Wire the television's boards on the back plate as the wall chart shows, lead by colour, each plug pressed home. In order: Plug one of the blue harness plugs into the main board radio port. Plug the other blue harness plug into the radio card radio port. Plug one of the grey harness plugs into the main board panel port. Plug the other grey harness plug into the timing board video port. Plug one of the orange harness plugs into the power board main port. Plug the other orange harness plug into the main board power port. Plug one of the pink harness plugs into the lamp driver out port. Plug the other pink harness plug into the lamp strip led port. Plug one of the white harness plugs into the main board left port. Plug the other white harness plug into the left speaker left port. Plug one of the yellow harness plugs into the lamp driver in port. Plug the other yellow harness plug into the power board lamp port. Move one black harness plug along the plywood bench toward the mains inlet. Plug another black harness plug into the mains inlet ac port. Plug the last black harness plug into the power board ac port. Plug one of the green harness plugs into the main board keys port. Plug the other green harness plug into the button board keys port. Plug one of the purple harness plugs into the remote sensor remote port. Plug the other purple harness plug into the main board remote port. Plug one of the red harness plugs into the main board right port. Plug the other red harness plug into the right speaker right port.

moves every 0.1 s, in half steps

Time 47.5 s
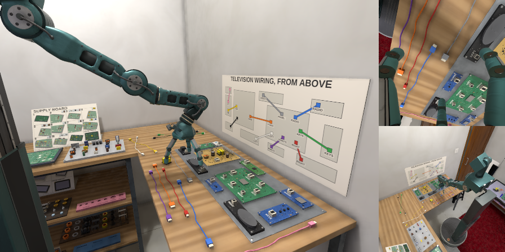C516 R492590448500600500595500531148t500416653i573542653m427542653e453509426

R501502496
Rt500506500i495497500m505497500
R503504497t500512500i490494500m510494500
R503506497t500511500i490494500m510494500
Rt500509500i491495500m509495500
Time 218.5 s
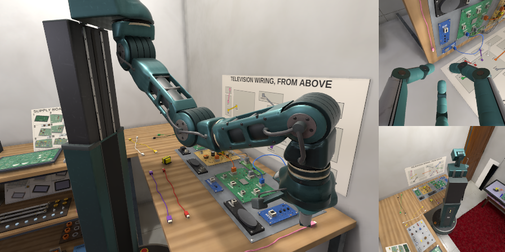C516 R560571348538567564526426562034t500475652i522513652m478513652e495533373

R513506516540548502500
R515504516540548502500
R515502516540546502500
R515502518540546502500
R515502518539546504500
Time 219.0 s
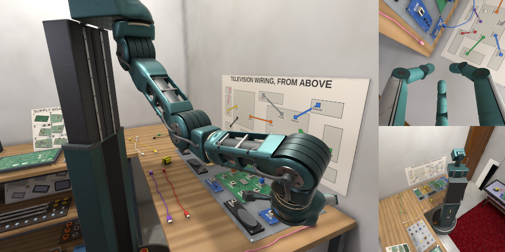C516 R566575353563544564547413513034t500475652i522513652m478513652e492535372

R515502518541546504500
R513500517543544505500
R513500517544542508500
R513500517546542508500
R510500519545540510500
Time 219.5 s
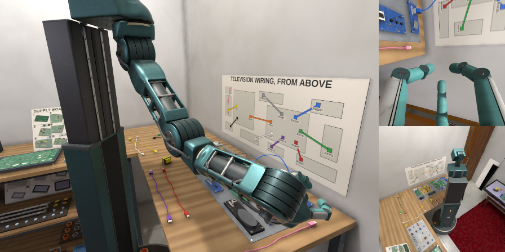C516 R571579357582527550550424458034t500475652i522513652m478513652e488541375

R508500520546540513500
R507498522548538515500
R507500522551536519500
R505500521550532520500
R503500520552532521500
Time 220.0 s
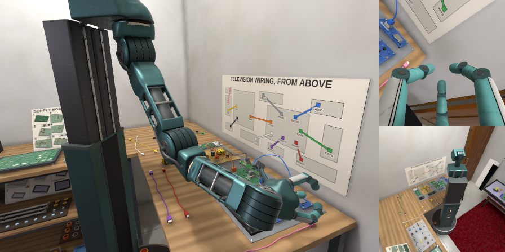C516 R574581361592524532540461417034t500475652i522513652m478513652e484549382

R502498518552530521500
R500498517551528523500
R499498519553528524500
R499502521554528526500
R499502519555526524500
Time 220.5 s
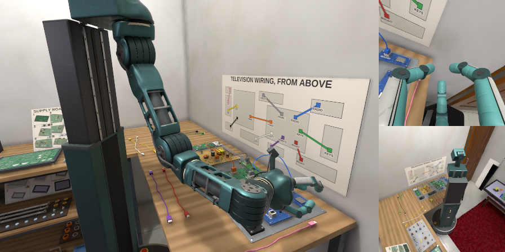C516 R575582365592532521519510402034t500475652i522513652m478513652e480556389

R498502516555526524500
R498506516555524524500
R498506516555524524500
R499508515553524524500
R498512516552524526500
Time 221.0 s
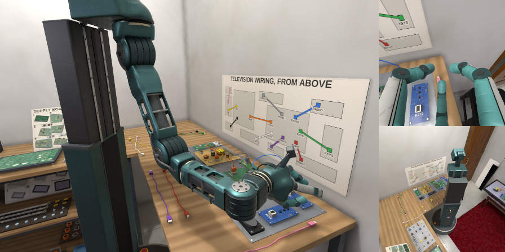C516 R576584369588544519490556418034t500475652i522513652m478513652e476560395

R497516514554524526500
R497518514555526524500
R498524512553524524500
R496528511551524523500
R495526507546520521500
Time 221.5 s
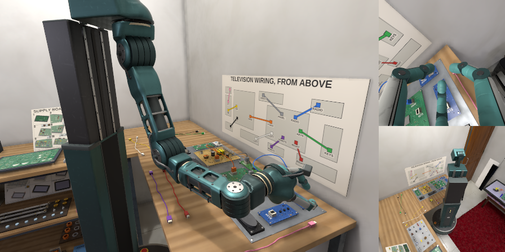C516 R577590373581553525460581457034t500475652i522513652m478513652e474563401

R496524505536518518500
R497518503527512512500
R495514502518510509500
R496504501509506503500
hold
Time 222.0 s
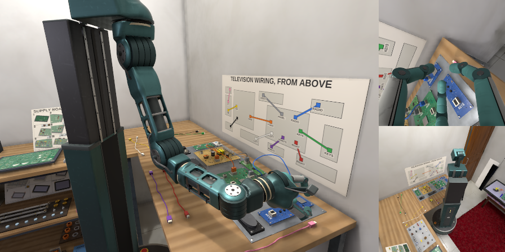C516 R577594374578556528448583480034t500475652i522513652m478513652e473564402

hold
R496500501
hold
R496500501
R496508501e532492478
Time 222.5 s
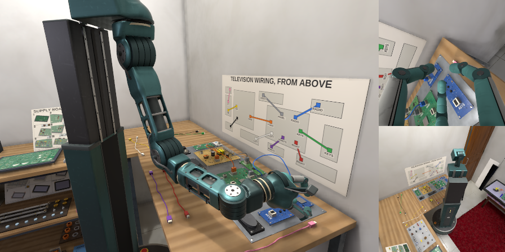C516 R577595374578556528448583481034t500475652i522513652m478513652e473564402

R496524501e532508478
R496540501e534522478
R496548501e534526476
R496550501e534524476
R496542501e532524478
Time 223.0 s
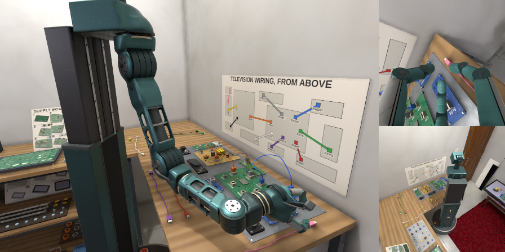C516 R577606374578555529448583481034t500475652i522513652m478513652e473573402

R496526501e530524481
Re528508481
R496500501
hold
hold
hold
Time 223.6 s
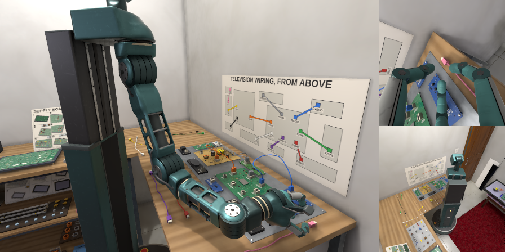C516 R577608374578556528448583481034t500475652i522513652m478513652e473578402

R508508503t500504500i496498500m503498500
R519516507500498500500t500505500m504498500
R530522511i496498500
R534524510502498501500t500502499i497498499m503499499
R532524512t500508496i489494495m510494495
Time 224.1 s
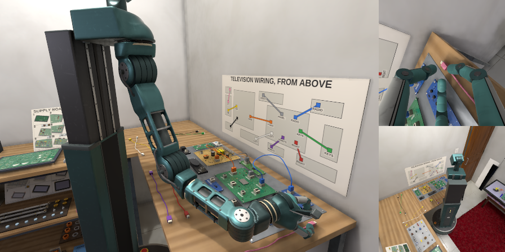C516 R583613376578556530448583480025t500480652i518510652m482511652e479575400

R524518511t500501499i498499499m502499499
R513510511t500505498i493496497m507496497
R505502508t500508497i490494495m510494495
R499498508t500510496i488493494m512493494
Rt500494503i506504503m495503503
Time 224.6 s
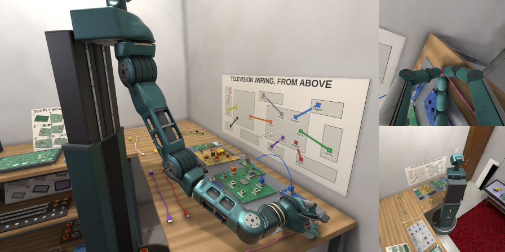C516 R588616377578556530448583480007t500491647i511506649m488507649e484572397

Ri508505504m493504504
Ri509505504m492504504
Ri504502502m493504504
Ri501500500
R496494505m494504502
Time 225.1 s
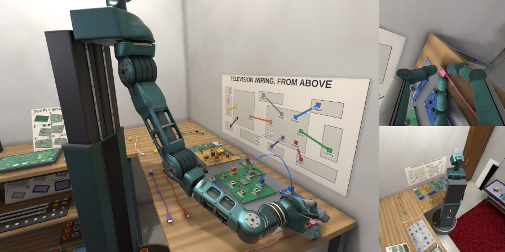C516 R588616377577556530448583481022t500481652i518510653m484509653e484572397

R500494506
R504494508498502499500i499500500
R504496506
Rm495503502
hold
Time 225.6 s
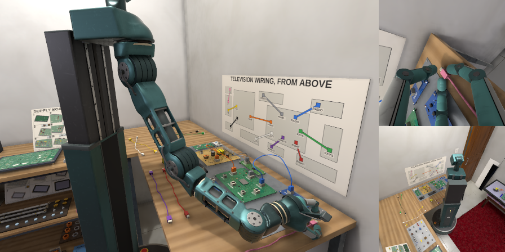C516 R590616378577556530447583481022t500481652i517510653m484509652e485571397

hold
Rt500502501i497498500m499501502
Rt500504501i495497500m503498501
Rt500505500m504498500
Rt500506500i495497500m505497500
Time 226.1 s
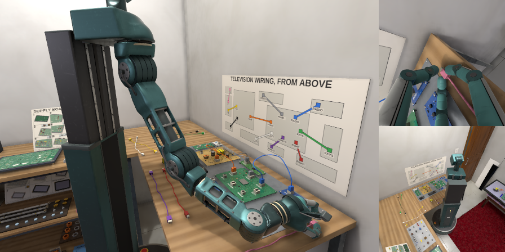C516 R590617378577556529447583481014t500485653i514508653m487508653e485571397

Rt500506500i499499500m501500500
R492494504t500505500
Rt500506500i500500499
Rt500506500
Rt500506496i489494494m510495495
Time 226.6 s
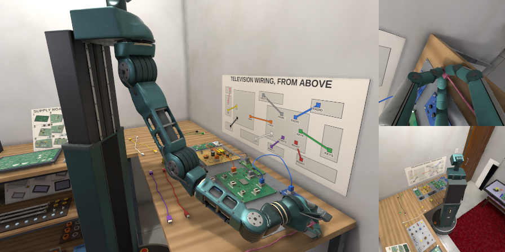C516 R590617378577556529447583481007t500494653i514508653m488507653e485571397

Rt500514490i477487485m521488486
Rt500521483i467481474m532482474
Rt500520485i464479470m534480470
Rt500516488i464480469
Rt500514490
Rm533481471
